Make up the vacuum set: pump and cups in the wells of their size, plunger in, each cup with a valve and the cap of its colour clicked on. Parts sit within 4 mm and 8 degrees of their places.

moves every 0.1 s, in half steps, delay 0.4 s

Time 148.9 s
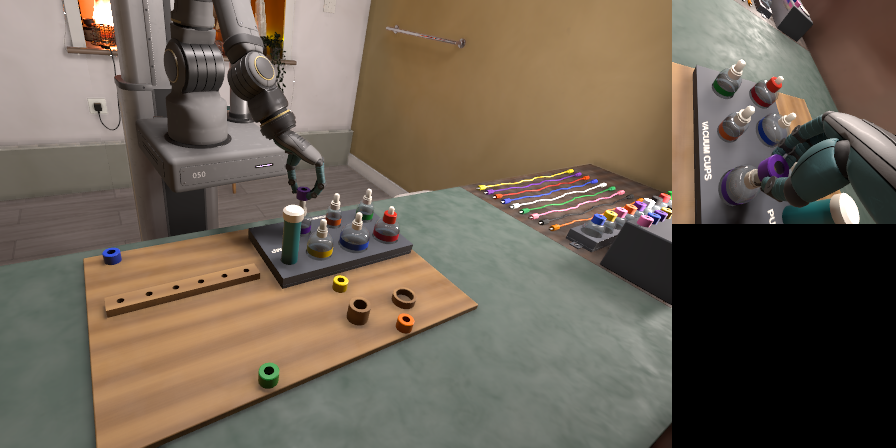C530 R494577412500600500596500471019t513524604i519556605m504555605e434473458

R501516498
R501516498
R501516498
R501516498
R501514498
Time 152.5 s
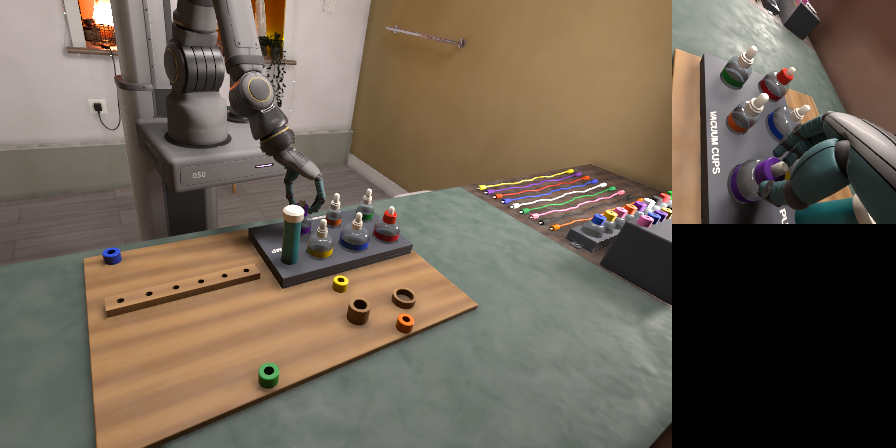C530 R494584411500600500597500474028t513520605i519560606m504559605e439475452

hold
R500498500t500503500i500496500m500497500
R500496500t500509500i500490500m500491500
Rt500506500i500494500m500495500
Rt500506499i500496499m500498499
R499500498t500501500i500496500m500497500
R499504498t500504500i500495500m500495500
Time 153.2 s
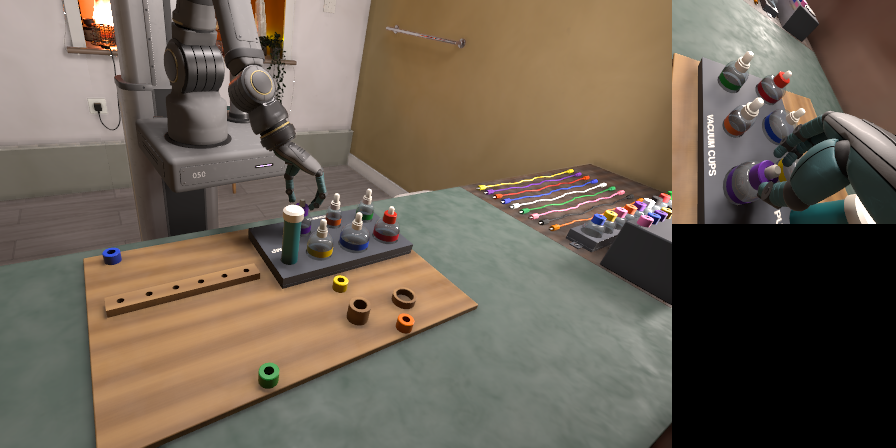C530 R494582411500600500597500474028t513519605i518560606m503560606e438474454

R499510498
R501516498t500504500m500496500
R501520498t500504499i500496499m500498499
R498526499t501507498i500494498m500498499
R498530499t501511496i499492497m500497498
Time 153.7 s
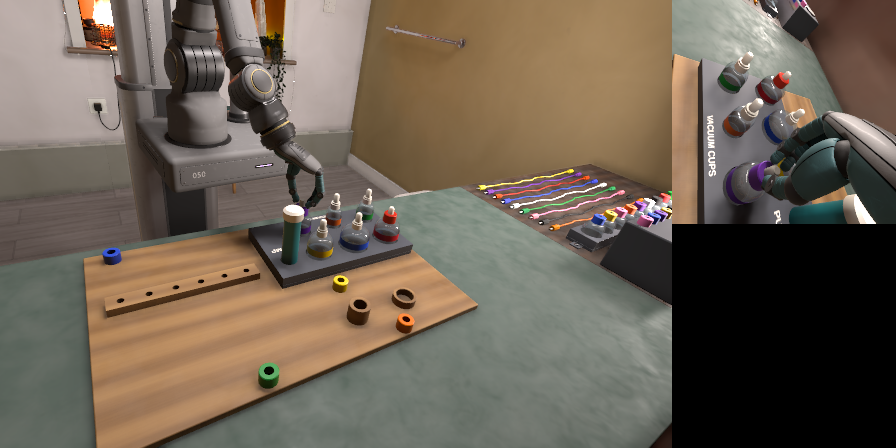C530 R494582411500600500597500474013t513526604i518551606m503553606e437474454

R496536499
hold
R494534498
R503502497500500500500
hold
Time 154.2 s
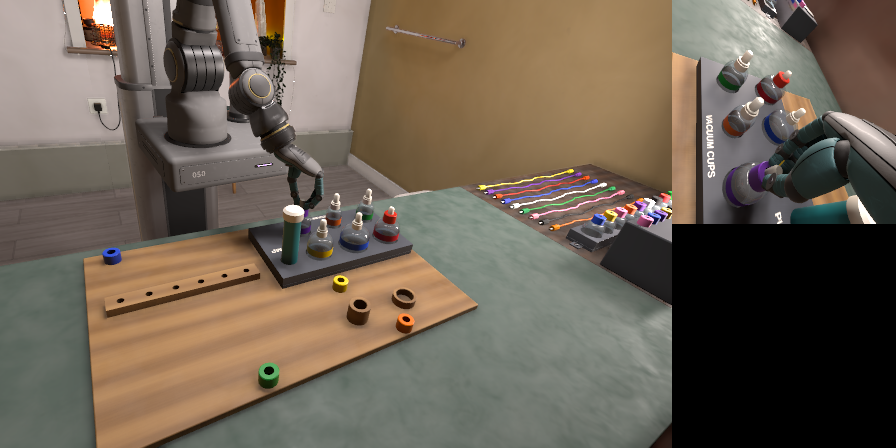C530 R495583411501600499597499474008t513527605i518547605m504548604e439475453

hold
hold
hold
R501500498t502511497
hold
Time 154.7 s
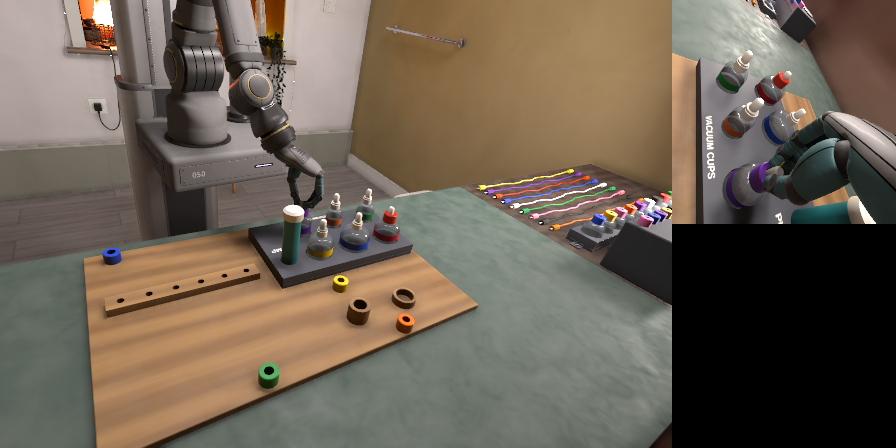C530 R495583411502600499596498474007t511527604i517545604m504547603e439475453

hold
hold
hold
R501500498
hold
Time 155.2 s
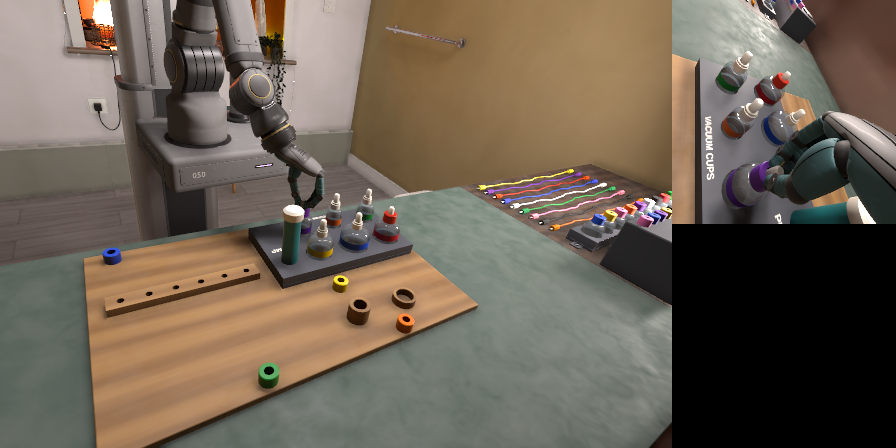C530 R495583411502600499596498474006t511528604i517546604m503547603e438475453

hold
hold
hold
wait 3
R501502498t501507498i500495498
R501504498500502500500t500502500i500499500
